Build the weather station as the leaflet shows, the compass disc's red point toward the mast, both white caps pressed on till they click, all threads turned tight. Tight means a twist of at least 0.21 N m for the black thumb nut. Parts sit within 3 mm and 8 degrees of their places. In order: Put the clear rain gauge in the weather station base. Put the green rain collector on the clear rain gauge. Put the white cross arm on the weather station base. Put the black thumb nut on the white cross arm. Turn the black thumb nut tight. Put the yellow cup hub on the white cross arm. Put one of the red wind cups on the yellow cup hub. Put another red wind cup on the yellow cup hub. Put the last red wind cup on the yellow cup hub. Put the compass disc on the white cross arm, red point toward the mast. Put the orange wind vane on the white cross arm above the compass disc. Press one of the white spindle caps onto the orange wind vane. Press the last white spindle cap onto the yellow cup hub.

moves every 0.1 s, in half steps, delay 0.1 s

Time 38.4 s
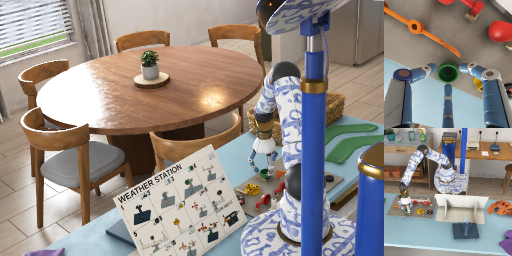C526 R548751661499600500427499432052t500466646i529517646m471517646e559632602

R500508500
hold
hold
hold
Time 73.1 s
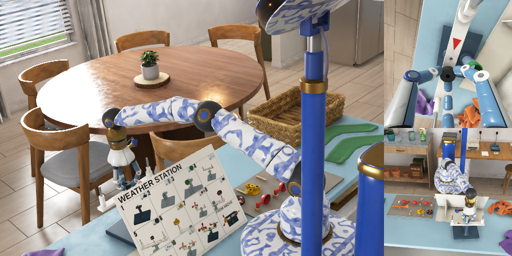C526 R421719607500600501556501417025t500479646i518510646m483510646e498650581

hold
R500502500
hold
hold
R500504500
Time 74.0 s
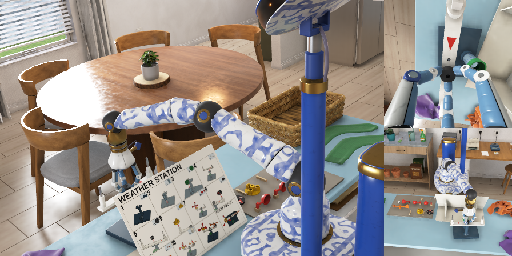C526 R421721607500600501532501405025t500479646i518510646m483510646e498650581

R500498502500616500500
R500498502500618500500
R500498502500618500500m513489493
R500498502500618500500
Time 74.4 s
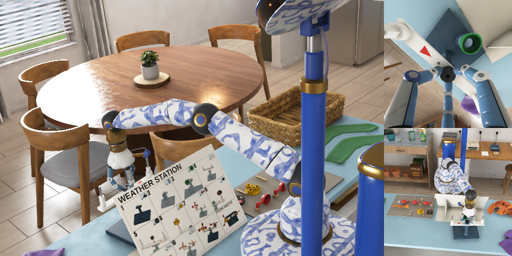C526 R420721607501600500457500410025t500479646i518510646m483511646e496650578

R500498500500616500500
R502498500500618500500
R502496500500618500500
R500496502500618500500
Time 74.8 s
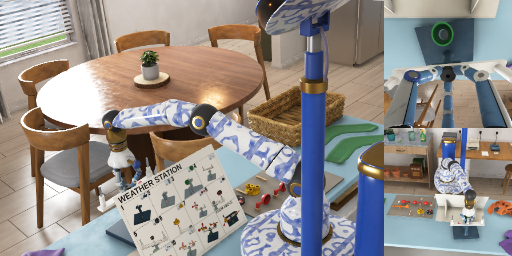C526 R420722607501600498401500489025t500479646i518509646m483510646e495650576

R500496502500616500500
R502496500500618500500
R502496500500618500500
R500496500500616500500
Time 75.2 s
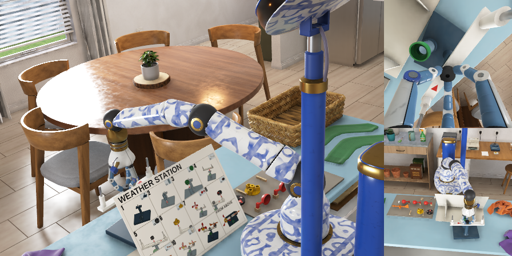C526 R421722607499600497429502570025t500479647i519509646m483510646e494649574

R500496500502618500500
R500496500502618500500
R500496498500616502500
R500496500500618502500
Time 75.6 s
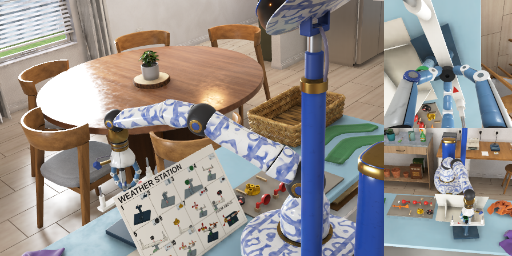C526 R421722607498600498510502599025t500479647i518509646m482510646e493647571

R500496500500618500500
R498496498500618500500
R498496498502616500500t500515493i486491492
R498496500502618500500
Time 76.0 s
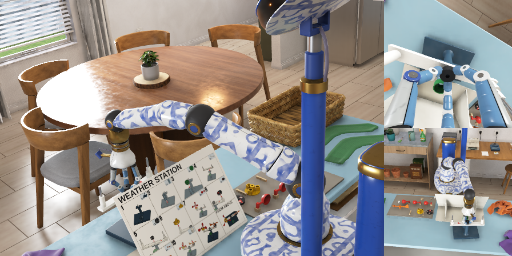C526 R421722607498600499584502554025t500479646i518510646m482510646e492646567

R498494500500608500500
R498494500500568500500
hold
hold
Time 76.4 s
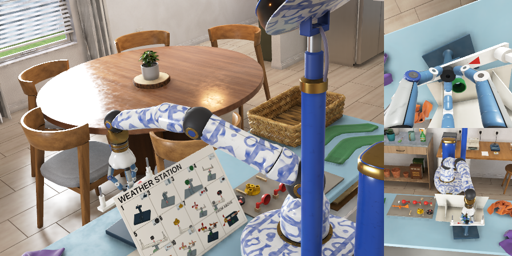C526 R421722607499600500600501493025t500480646i518510646m482510647e490647564

hold
Rt500507497i493494496m507494496
Rt500499500i499500500m501500500
Ri501500500m499500500
Rt500498500i501500500m499500500
Rt500498500i502500499m499500499
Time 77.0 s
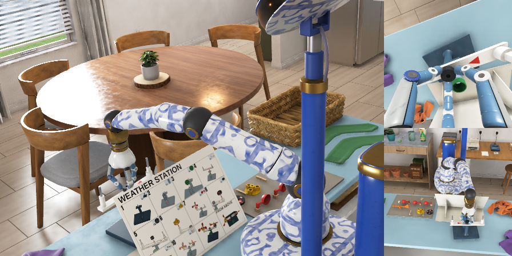C526 R421721607498600500600502493029t500478646i519512647m480512647e490647564

R500500500500500500500t500497500i502501499m498500499
Rt500495500i505503499m495502499
Ri504502500
Rm497502500
Rm499501500
